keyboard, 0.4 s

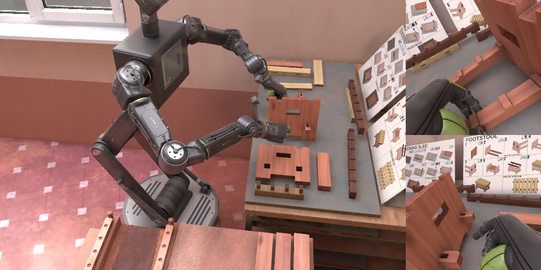R 248 1075 1266, 15 71 69, 98 -2 -19, 53, tips 15 -2 125, 15 89 126, 6 43 75, -10 40 67, -22 39 60. L 274 1121 1470, -2 98 -20, -100 -1 9, 16, tips 18 -31 125, 26 -61 125, 5 -62 125, -10 -43 56, -22 -42 51. Base. Camera 1972, -3 65 76, 100 4 0

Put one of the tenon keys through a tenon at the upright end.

R> d2 r11 s75 k8 j2 x24 thumb 0 14 0 index 0 -14 0 L> x15 index 0 -2 3 middle 0 -2 1
